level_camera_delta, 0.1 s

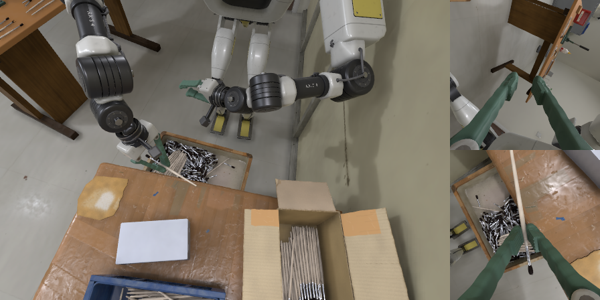R -178 662 289, 26 96 -10, -52 5 -85, 6. L -118 625 566, -71 43 56, -48 -88 8, 24. Camera 739, 2 89 46, 100 -2 0

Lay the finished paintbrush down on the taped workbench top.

R501513463491478516494 L500500500
